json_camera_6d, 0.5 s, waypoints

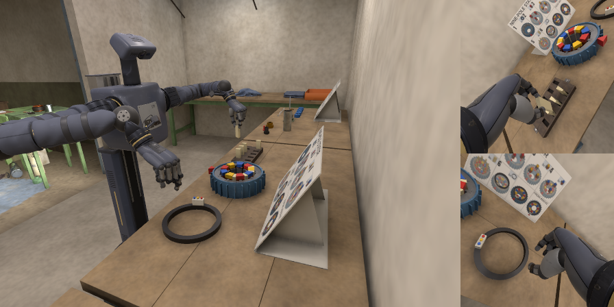R -178 92 717, 4 93 36, 93 10 -36, 18, tips 15 23 124, 15 70 126, 7 44 74, -10 41 66, -21 39 59. L 37 -148 1287, 7 94 34, -64 -22 74, 10, tips 15 -29 124, 16 -65 125, 7 -44 65, -10 -41 58, -21 -40 52. Base. Camera 505, -4 -93 -36
{"right": {"position": [-0.178, 0.092, 0.717], "rotation": [0.369, -0.345, 0.863, 0.929, 0.100, -0.357], "gripper": 0.018, "thumb": [0.015, 0.023, 0.124], "index": [0.015, 0.070, 0.126], "middle": [0.007, 0.044, 0.074], "ring": [-0.010, 0.041, 0.066], "little": [-0.021, 0.039, 0.059]}, "left": {"position": [0.037, -0.148, 1.287], "rotation": [-0.768, 0.263, -0.584, -0.637, -0.219, 0.739], "gripper": 0.010, "thumb": [0.015, -0.029, 0.124], "index": [0.016, -0.065, 0.125], "middle": [0.007, -0.044, 0.065], "ring": [-0.010, -0.041, 0.058], "little": [-0.021, -0.040, 0.052]}, "base": [0.000, 0.000, 0.000]}

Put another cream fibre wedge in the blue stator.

{"right": {"position": [-0.177, 0.092, 0.716], "rotation": [0.369, -0.345, 0.863, 0.929, 0.100, -0.357], "gripper": 0.017, "thumb": [0.015, 0.024, 0.125], "index": [0.015, 0.069, 0.126], "middle": [0.006, 0.044, 0.074], "ring": [-0.010, 0.041, 0.065], "little": [-0.022, 0.039, 0.059]}, "left": {"position": [-0.017, -0.107, 1.179], "rotation": [-0.999, 0.023, 0.034, 0.024, -0.326, 0.945], "gripper": 0.000, "thumb": [0.016, -0.043, 0.120], "index": [0.017, -0.050, 0.121], "middle": [0.007, -0.044, 0.063], "ring": [-0.011, -0.042, 0.056], "little": [-0.021, -0.041, 0.052]}, "base": [0.000, 0.000, 0.000]}
